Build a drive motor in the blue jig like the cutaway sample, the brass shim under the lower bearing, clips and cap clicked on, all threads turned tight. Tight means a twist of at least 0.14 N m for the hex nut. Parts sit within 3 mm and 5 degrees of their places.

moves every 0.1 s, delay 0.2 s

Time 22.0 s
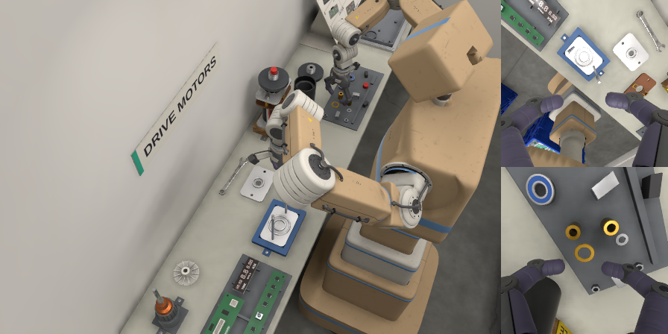C556 R570837553500600500556500417040t500470630i500527630e609735572 L511769424500600500466500594047t500532630i500468630e521688370

hold
Ri500509503
hold
hold
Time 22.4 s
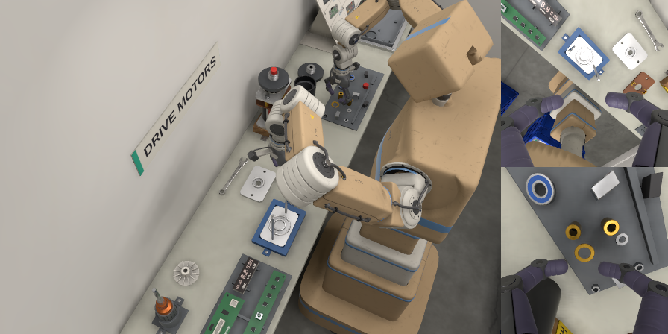C556 R569837553500600500556500417037t500472630i500526631e609735572 L511768424500600500466500594047t500532630i500468630e521687370

R500498499
L501500498
hold
hold
hold
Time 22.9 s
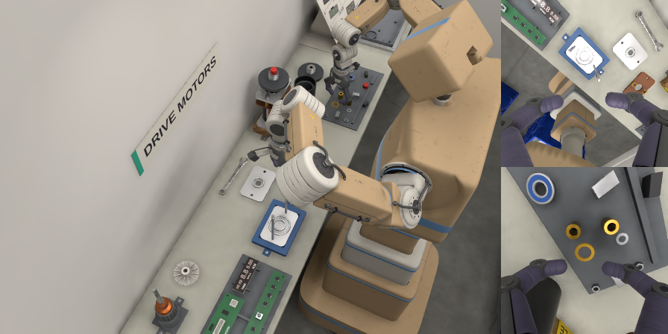C556 R569837553500600500556500417039t500472630i500528630e608735572 L511768423500600500466500594047t500532630i500468630e521687370

R501509499
R500519499
R500522499
R501518499500501500500
R501510499
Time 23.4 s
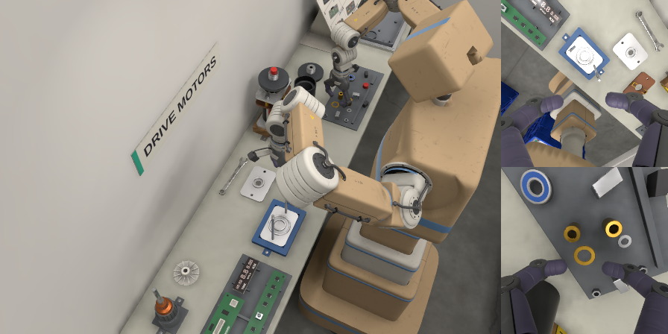C556 R569842553500600500556500417039t500472630i500528630e607739571 L511768423500600500466500594047t500532630i500468630e521687370

hold
Rt500499500
hold
Rt500506500i500496501
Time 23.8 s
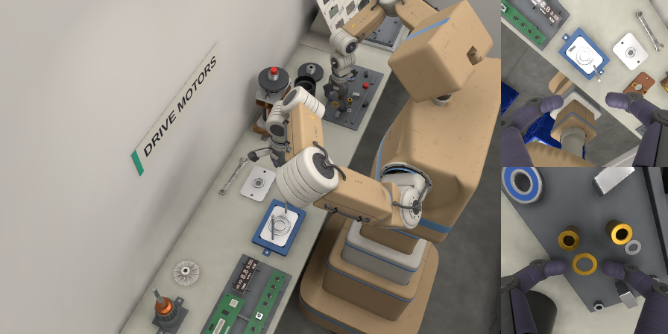C556 R569846553500600500555500416039t500472630i500528630e606741571 L511768423500600500466500594047t500532630i500468630e521687370

Rt500506501
Ri500496501
Ri500496501
Rt500501500i500495500
Rt500501500
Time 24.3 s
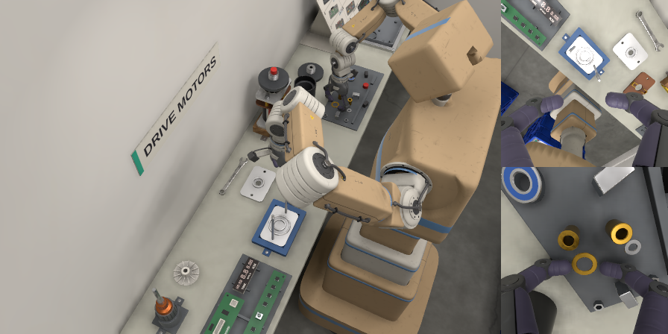C556 R569846553500600500555500416030t500477630i500524630e606741571 L511768423500600500466500594047t500532630i500468630e521687370

Rt500502500i500495500
Rt500503500i500496500
Ri500496501
Rt500500499i500498499
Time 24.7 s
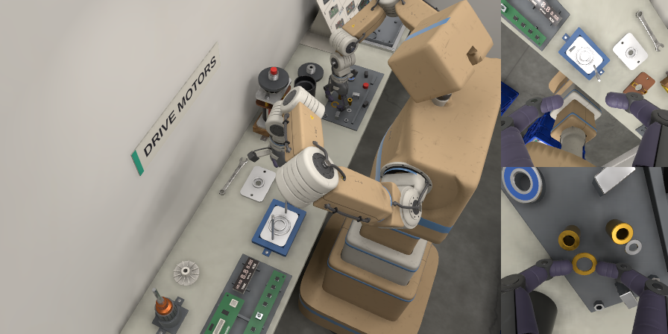C556 R569846553500600500555500416024t500479630i500519630e606741571 L511768423500600500466500594047t500532630i500468630e521687370

Rt500501499i500496498
hold
Rt500503499i500495498
Ri500495499
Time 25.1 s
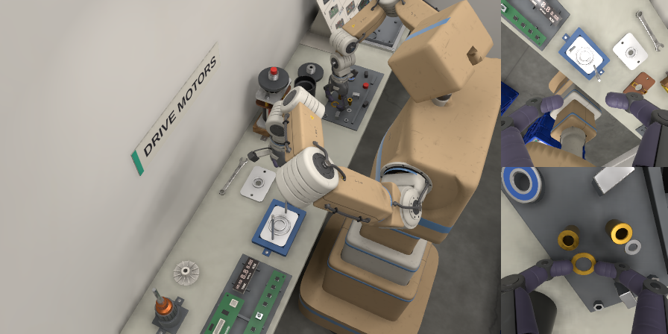C556 R569846553500600500555500416023t500479629i500518630e606741571 L511768423500600500466500594047t500532630i500468630e521687370

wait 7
R501495500
R501490499
R501484495
R501478490
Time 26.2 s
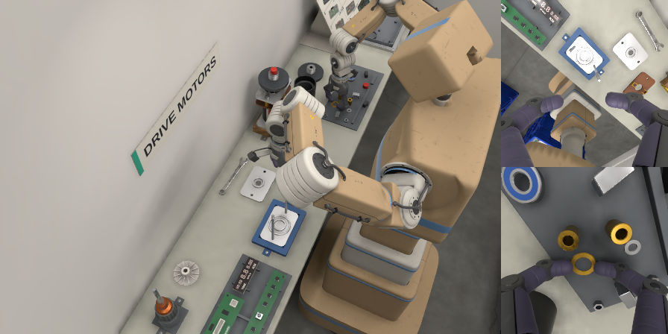C556 R569845553500600500555500416023t500479630i500518630e607740571 L511768424500600500466500594047t500532630i500468630e521687370

R500469479
R498463468
R494460458e478477487
R490460449e469475481 L500499499
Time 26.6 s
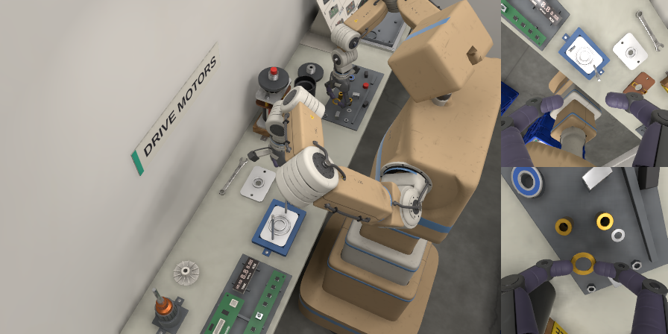C556 R569835547499600500555500416023t500479630i500518631e606734571 L511768424500600500466500594047t500532630i500468630e521687370

R487463443499499499500e463476473
R486468442
R484469440
R484471441e464476456
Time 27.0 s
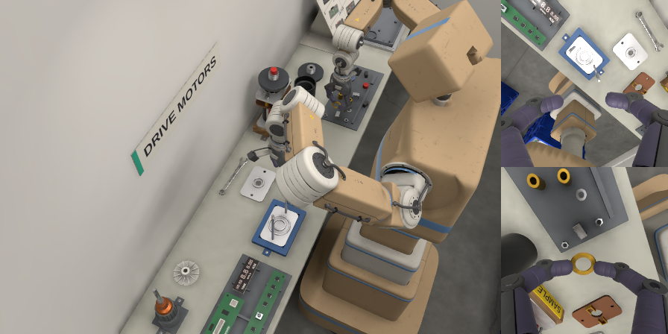C556 R564820526499600500556500417023t500479630i500518631e591724561 L511768423500600500466500594047t500532630i500468630e521687370

R483470440e468470450
R484470444
R486470448
R489472456
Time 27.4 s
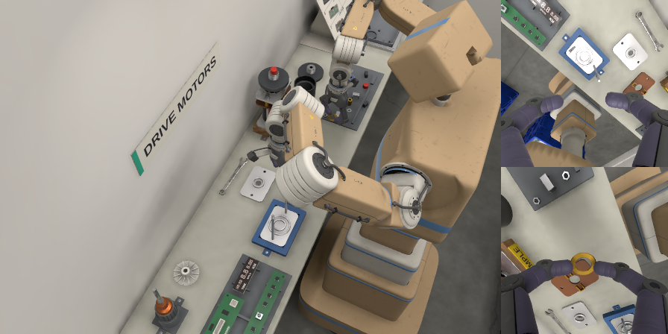C556 R557808501500600500556500417023t500479630i500518631e578713541 L511768423500600500466500594047t500532630i500468630e521687370

R492478467
R496484478
R499491489500499500500
hold
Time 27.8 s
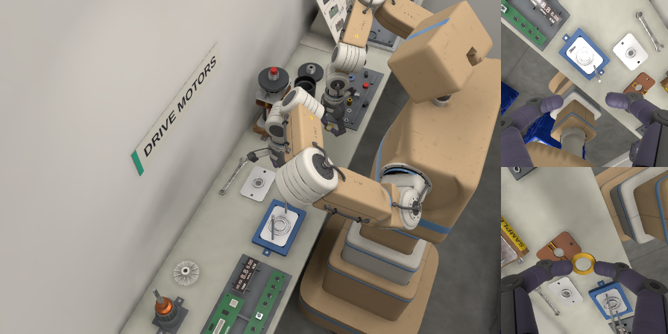C556 R552797483500600500556500417023t500479630i500518631e574708529 L511768423500600500466500594047t500532630i500468630e521687370

R501499500
hold
hold
B501506500
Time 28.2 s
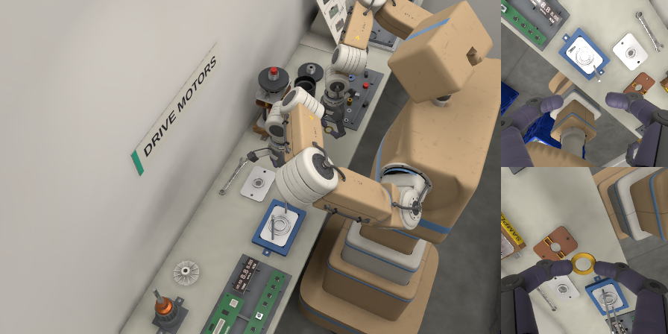C556 R551796483500600500556500417023t500479630i500518631e574707527 L511768423500600500466500594047t500532630i500468630e521687370

B502517500
B504530500
B506541500
Rt500503500i500495497 B507551500
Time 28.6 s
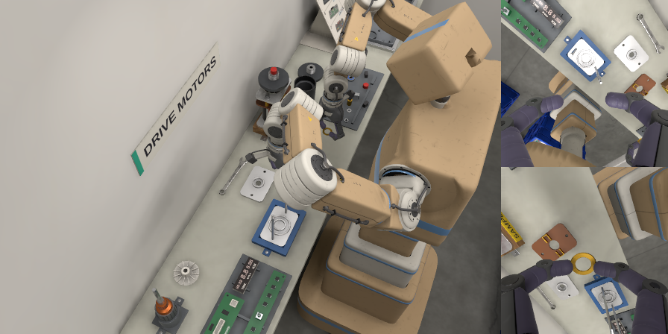C556 R547796476500600500556500417023t500479630i500518631e570707522 L506768417500600500466500594047t500532630i500468630e517687364

B508559500
B508564500
B509567501
B509566501
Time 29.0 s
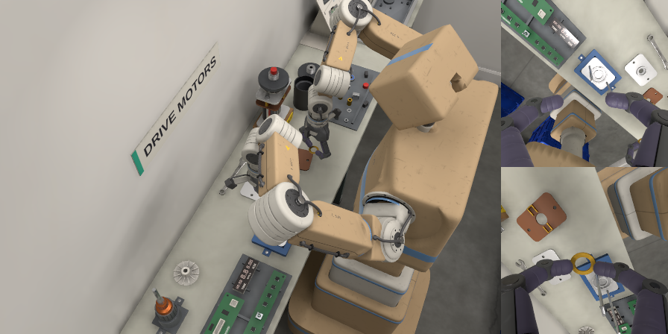C556 R534796458500600500556500417022t500479631i500518630e557707502 L494768399500600500466500594047t500532630i500468630e504687345

B509564500
B508560500
B507552500
B505542500
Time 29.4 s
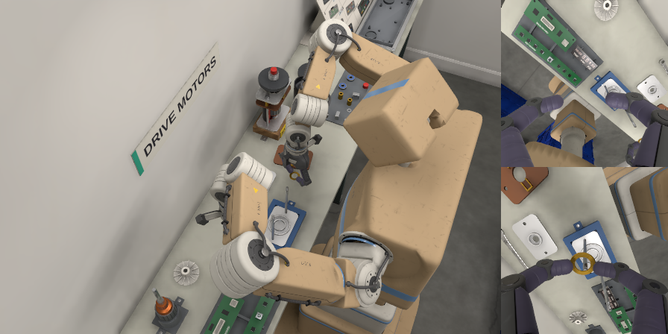C556 R519796435501600500556500417022t500478631i500517630e541707480 L478768375500600500466500594047t500532630i500468630e489687322

B504532500
B503519501
hold
hold
